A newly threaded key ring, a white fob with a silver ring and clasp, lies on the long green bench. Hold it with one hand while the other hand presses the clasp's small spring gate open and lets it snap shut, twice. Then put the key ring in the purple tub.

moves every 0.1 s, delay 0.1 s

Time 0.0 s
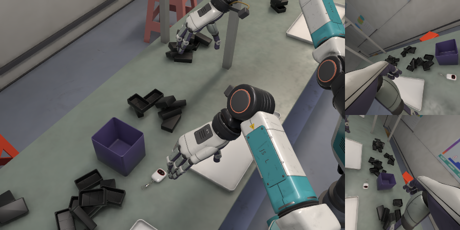C547 R521656463500600500402500481093t515490622i521603619m504605623r487605619l472601598e609628516 L515668368500600500598500519093t515510622i521397619m504395623r487394619l472398598e569638297

hold
Rm500499500
Ri498500500m500485501r500493502l500498501
Ri496500500m500461494r500464501l501481507
Ri495500500m501443477r501442485l504457503
Rm502450466r503440464l509440482
Rm502472471r504463462l509453467
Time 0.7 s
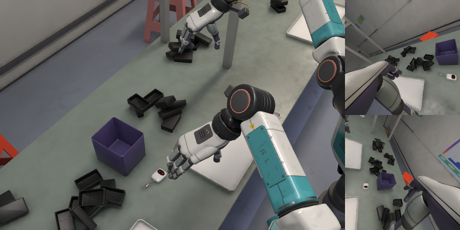C547 R521656463500600500402500481070t515490622i516603619m505547603r489546606l475557602e609628516 L515668368500600500598500519093t515510622i521397619m504395623r487394619l472398598e569638297

Rr503485473
Rm501497494r501498490l502495488
Rm500499498r500499495l502499498
Rl501499498 Lm500501500
Rr500499497 Li498500500m500515501r500508502l500502501
Li496500500m500539494r500536501l501519507
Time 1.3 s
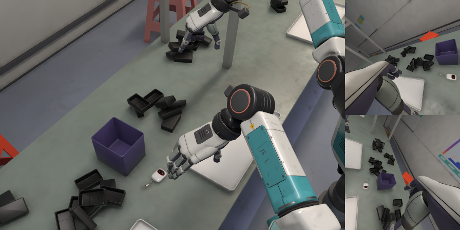C547 R521656463500600500402500481065t515490622i516603619m506537587r491532580l481533573e609628516 L515668368500600500598500519093t515510622i521397619m504396623r487395619l472399598e569638297

Rl501500498 Li495500500m501557477r501558485l504543503
Lm502550466r503559464l509560482
Lm502528471r504537462l509547467
Lr503515473
Lm501503494r501502490l502505488
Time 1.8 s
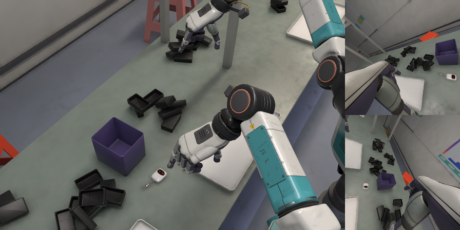C547 R521656463500600500402500481065t515490622i516603619m506537587r491531578l481532571e609628516 L515668368500600500598500519066t515510622i516397619m506461593r490465591l479461587e569638297

Lm500501498r500501495l502501498
Ll501501498
R500504503499502499500 Lr500501497
R499510507498505498500
R498517511497507497500e498520507 Ll501500498
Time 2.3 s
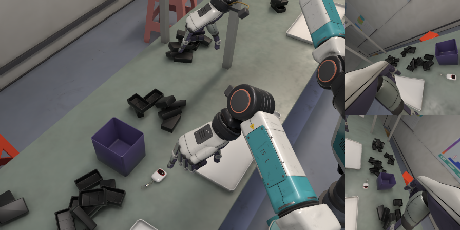C547 R521656463501600499402501482065t515490622i516603619m506537587r491531578l481532571e609628516 L515668368500600500598500519065t515510622i516397619m506464587r491468579l481467573e569638297

R498524513496510496500e494529508 L501499500
R496531512495512495500e490533507
R495536509495513494500e488536506
R494541503496513493500e482539503
R491544495496513493500e476540500
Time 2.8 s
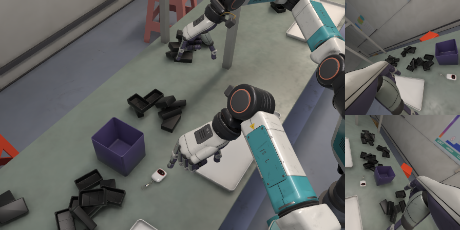C547 R519673469509599489401509503065t515490622i516603619m506537587r491531578l481532571e603648520 L515668368500600500598500519065t515510622i516397619m506464587r491468578l481468571e569638297

R489544487497513493500e470542496
R488541478499512494500e466540491
R487537470502510496500e461535485
R486530463504509498500e457529480
R486524459505508499500e457522477
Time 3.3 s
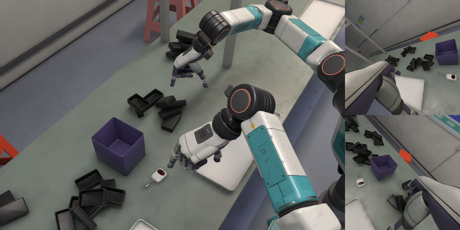C547 R513696458517597484405520525065t515490622i516603619m506537587r491531578l481532571e584668514 L515668368500600500598500519065t515510622i516397619m506464587r491468578l481468571e569638297

R487517458506507502500e458515474
R489511459506506504500e461510472
R490506462506504506500e465504472
R491501466507503507500e469499474
R494498472506503507500e475497478
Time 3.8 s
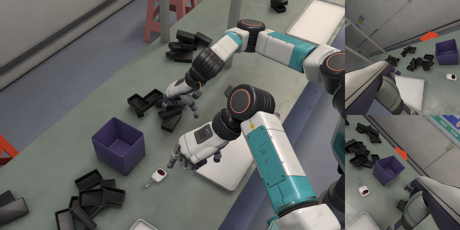C547 R506703436509599494408511537065t515490622i516603619m506537587r491531578l481532571e563672499 L515668368500600500598500519065t515510622i516397619m506464587r491468578l481468571e569638297

R495497478504502506500e481496482
R497497484503501505500e487496487
R498497491502501503500
hold
hold
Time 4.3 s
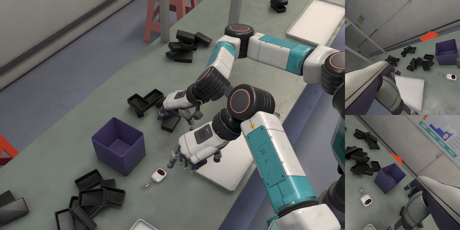C547 R504701427500600500409500540065t515490622i516603619m506537587r491531578l481532571e557671493 L515668368500600500598500519065t515510622i516397619m506464587r491468578l481468571e569638297

hold
hold
hold
hold
R499504497500501500500t500501500i500499500 L499505500504499500500t500499500i500501500
R497509493500503500500t500505500i499496501 L499510500508498501500t500495500i499504501
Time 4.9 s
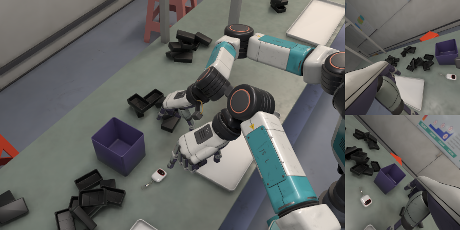C547 R503702427500600500409500541065t515490622i516603619m506537587r491531578l481532571e557671492 L515668368500600501598500519065t515510622i516397619m506464587r491468578l481468571e569638297

R495515488500505500500t500508500i499493502 L497517499512497502500t500492500i499507502
R494519486499506499500t500510500i500491503 L496521499515497502500t500490500i500509503
R493521485499506499500t500510499i500491502 L496524500517496502500t500490499i500509502
R492520484499506499500t500510494i500492497 L496525500517496502500t500490494i500509497
R492520484499506499500t500511488i500491492 L496525500517496502500t500489488i500509492
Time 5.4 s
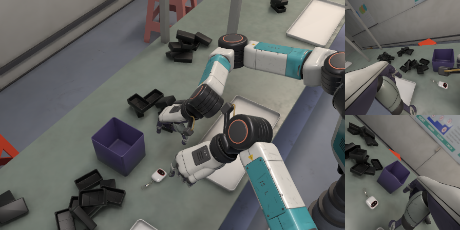C547 R500711420502600499413502549046t515503621i515592622m506537587r491531578l481532571e553676485 L513679369496596526597497525046t515497621i515408622m506464587r491468578l481468571e572650289

R493521485500506500500t500509487i500491487 L496524499518496502500t500491487i500509486
R493520485500506500500t501506494i501492490e492508482 L497524500518496502500t501491490i501509487e515528484
R493520485499506499500t500509498i501491499m500499498r500499498l501500499 L497525500517496502500t501491494i501510492e515527486
R492520486499506499500t500501498i500500499m500500499r500500499l501500500 L497525500517496502500t502490496i502510497e515530489
R492521486500505499500t500501498i500500497 L496526500517496502500t501490497i501509499e516531490
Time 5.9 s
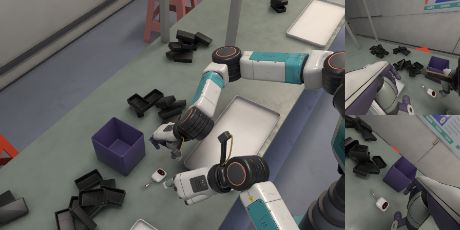C547 R495724411504600497420505560024t516518609i516578611m506536586r491531577l482532570e547683473 L510694370489581558595491531020t517479605i517426606m506464587r491468578l481468571e580669279

R493520488500505500500t500507499i501491496m500499498r500500498l501500499 L496525500517496502500t501496498e517529491
R495520491499504500500t502519495i504479491m500498496r500499496l501499496 L497525501517496502500t500497499i500505499
R496519495499502500500t500499498i500502497m500500501r500500501l500500501 L497525501517496502500t500498500
R497519499t500496498i499507499 L496526501517496502500t500497500
R498519501t500490501i498513501 L496526500517496502500t500501500i500502499
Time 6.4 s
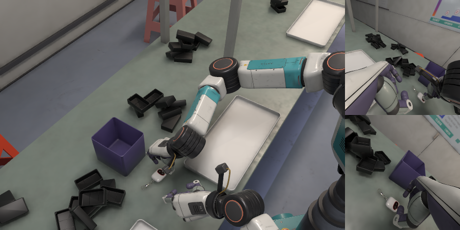C547 R492735407504600497424505564017t516522606i517573605m506536586r491531577l481532570e546688467 L507707371481558579593483534009t517472604i518433605m506464587r491468578l481468571e590686277

R498519502t500495501 L497525500517496502500t500496498i501507497m500501497r500501497l501500498
R498514502 L498520501514496502500t500499500i500501500m500500499r500501500l501500500
R499510502 L498514501510497501500t500497499i500503499r500500499l501500500
R500505501 L499507501505499501500t500501501i499497501m500499502r500500501l501500501
hold
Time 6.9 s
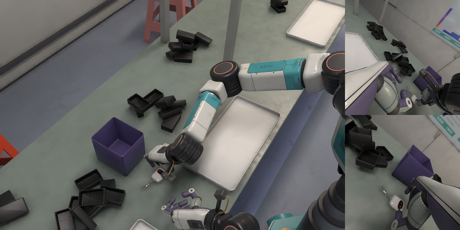C547 R492742408504600497424505564025t516518607i516579605m506536587r491531578l481532571e547691467 L506716372476539589591478534005t517470603i518436604m506464586r491469577l482468570e596698278

Lm500500501
Li500499501
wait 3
R500498501
hold
R501499500
hold
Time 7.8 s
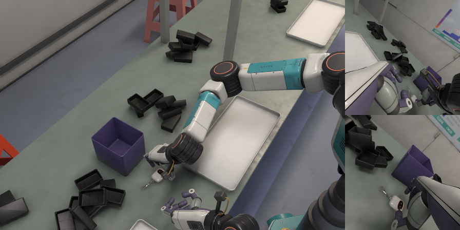C547 R492742408504600497424505564025t516518607i516579605m506536587r491531578l481532571e548691467 L506716372476539589591479534007t517471604i518434605m506464587r492469578l482468570e597698278

hold
R499504501
R498509502
R497514503
R496517504e501503500
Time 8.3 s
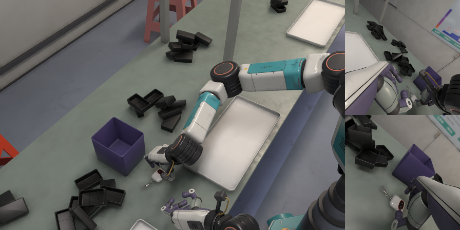C547 R491745408504600497424505564025t516518607i516579605m506536587r491531578l481532571e548692467 L506716372476539589591479534007t517471604i518434605m506464587r492469578l482468570e597698278

R497517504 Le499497499
R498514503
R500512501
R500511500
R500508500
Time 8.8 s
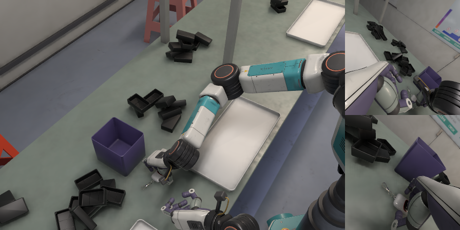C547 R490753410504600497424505564025t516518607i516579605m506536587r491531578l481532571e549694466 L506716372476539589591479534007t517471604i518434605m506464587r492469578l482468570e596698278

R501506500
R501503500
Ri500500501
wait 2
Ri500500502
Rt500503498i500497501
Rt500504498i500496501
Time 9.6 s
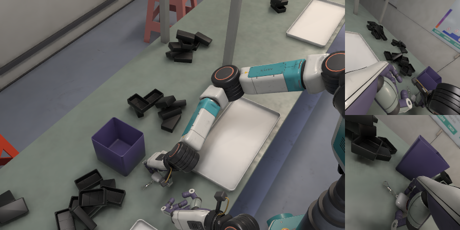C547 R489755410503600497424505565025t516518607i516578604m506536587r491531578l481532571e549695466 L506716372476539589591479534007t517471604i518434605m506464587r492469578l482468570e596698278

Rt501504498i501495500
Rt501504499
Rt501505499i501496500
Ri500496501
Rt500500499i500499501
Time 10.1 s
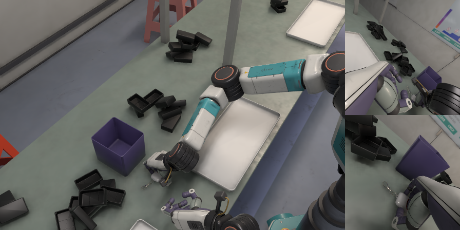C547 R489755410503600497424505565016t517524604i517574604m506536587r491531578l481532571e549695466 L506716372476539589591479534007t517471604i518434605m506464587r492469578l482468570e596698278

Rt500503499i500496499m500499498r500499497l501500498
Rt500506498i501493497m500498496r500499496l502499496
Rt500507498i501492497m500498496r500499496
Rt500508498i501492498m500498496r500499496l502500496
Rm500498496r500499496l502500496
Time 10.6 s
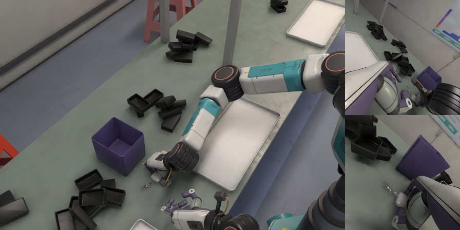C547 R489755410503600497424505565014t517525604i517573604m506534583r492530575l483531567e549695466 L506716372476539589591479534007t517471604i518434605m506464587r492469578l482468570e596698278

Rm500499496r500499496l501500496
Rm501499496r500499496l501499496
Rm501499496r500499496l500499496
Rm500499496r500499496
R501500499m500499496r500499496l500500498
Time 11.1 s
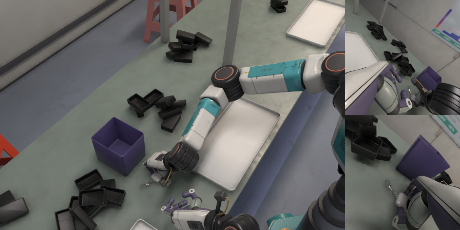C547 R489755410503600497424505565013t517525604i517573604m507532576r492529569l483530560e549695466 L506716372476539589591479534007t517471604i518434605m506464587r492469578l482468570e596698278

R501498499t501508498m500500497r500500496l501501498
R501492500
R501484500m500501498r500500497
R501478500
R500473500t501507498m500501498r500500497
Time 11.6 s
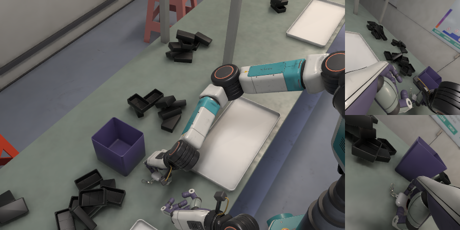C547 R490751410504600497424505564012t517525604i517573604m507532572r492528566l484531557e549694466 L506716372476539589591479534007t517471604i518434605m506464587r492469578l482468570e596698278

R502471501500497500500 L499501504
R505472500500493500500e498485511 L495505512
R508473500501489501500 L491509521
R511475501501485501500 L487513530
R513476501501483501500 L486514533
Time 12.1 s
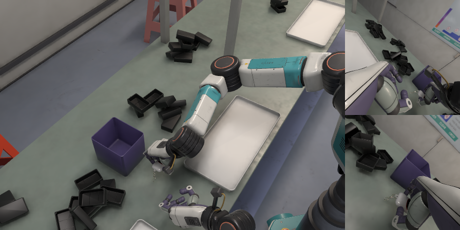C547 R492735410503600498416504554013t517525604i517573604m507533570r492528565l484531557e548686473 L503719378476539589592479534007t517471604i518434605m506464587r492469578l482468570e591703285

R513477501501483501500 L488513532e483513528
R512476500500483502500 L492510527e487510524
R512476500500483502500 L497507523e492509520
R512479501501485501500 L501506520
R509484500501488500500 L502505517
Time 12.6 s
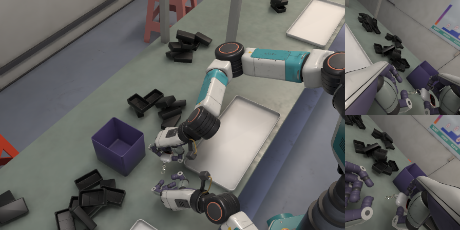C547 R499723410500600500403500525013t517525604i517573604m507533570r492528565l484531557e552679483 L498725393476539589592479534007t517471604i518434605m506464587r492469578l482468570e585709298

R505490500500492500500 L502504514
L502503511
L501501506
L501500503
R501500500
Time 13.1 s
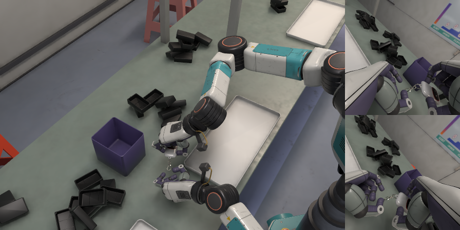C547 R501719410500600500401500515013t517525604i517573604m507533570r492528565l484531557e553678485 L499727399476539589591479534007t517471604i518434605m506464587r492469578l482468570e584711302

hold
hold
L500500501501500500500
L501501503
L501501506502499501500
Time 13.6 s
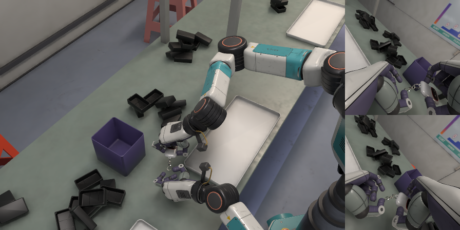C547 R501719410500600500401500515013t517525604i517573604m507533570r492528565l484531557e553678485 L499727400476538589591478534007t517471604i518434605m506464587r492469578l482468570e585712302

L501501507502499501500
L501502507502499501500
L501501507503500501500
L502501506
L501500504501499501500
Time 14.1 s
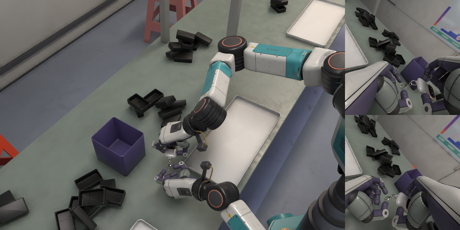C547 R501719410500600500401500515013t517525604i517573604m507533570r492528565l484531557e553678485 L499728404474534591591478534007t517471604i518434605m506464587r492469578l482468570e586715306

L501500503
hold
hold
hold
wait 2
L500499499499501499500t500499500i500501499
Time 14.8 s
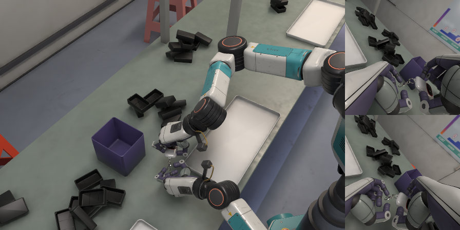C547 R501719410500600500401500515013t517525604i517573604m507533570r492528565l484531557e553678485 L499728405473533591591479535007t517471604i518434605m506464587r492469578l482468570e586717307

L500499498498501499500t500496500i500505499
L500500498498500499500t500495500
L501500500498500499500i500504499e495494497
L501499500497501499500i500505499e494492497
L500499500t500498500i500504499e496494498
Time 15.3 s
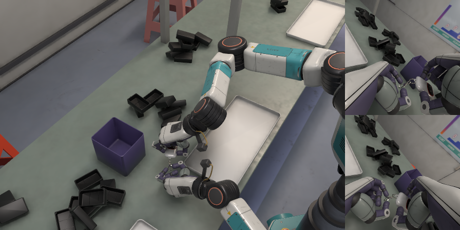C547 R501719410500600500401500515013t517525604i517573604m507533570r492528565l484531557e553678485 L499728404475537590591478535000t517467604i518439604m506464587r492469578l482468570e585714306

Lt500498500i500504499e498498500
L500500501499500500500t500497500i500504499
L501501501t500501500i500501500
L501500501t501495496i501505497m500501498r500500498l501500499
Lt502490494i502508495m500502496r500501496l501501496
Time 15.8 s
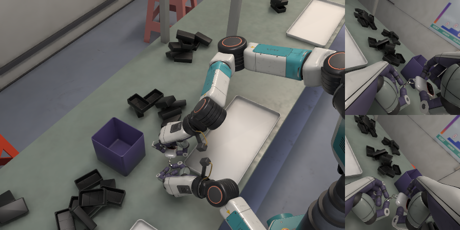C547 R501719410500600500401500515013t517525604i517573604m507533570r492528565l484531557e553678485 L500729404475539589591479535000t517465604i519444603m506464586r492469578l482468570e584713306

Lt502489494i502509494m500502496r500501496l502501496
Rt500508497i502491497m500500499 Lt501488494i502510493m500502496r500501496l502501496
Lt500493498i500507497m500502496r500501496l502500496
Lt500498501i500504498m500501496r500501496l501501496
Lt500501502i500502499m500501496r500501496l500500497
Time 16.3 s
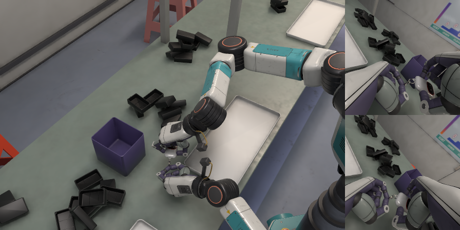C547 R501719410500600500401500515013t517525604i518572604m507533570r492528565l484531557e553678485 L499729404475538589591479535000t518458601i521447603m506467580r492470572l484469563e584713306

Li499503498m500500497l500500499
Lm500499499r500500498l500499501
hold
Li500502498m500500501r500500499l500500501
L500500500501500500500t500499500i501500500m500501500r500501500l500500499
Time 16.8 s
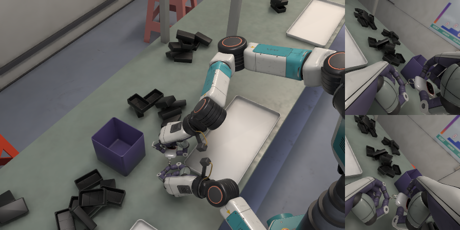C547 R501720410500600500401500515013t517525604i518572604m507533570r492528565l484531557e553678485 L500729404475538589591479535000t517460602i520446603m506467578r492471570l483469562e584713306

L500499499502500500500t500500499i501500500r500501500
L500499499502499501500t500501500i501500500r499500500
L500499499502499501500i500500499r500499500
L500499500502500501500t500502501i499499500
L500499499502500501500t500505501i499496500
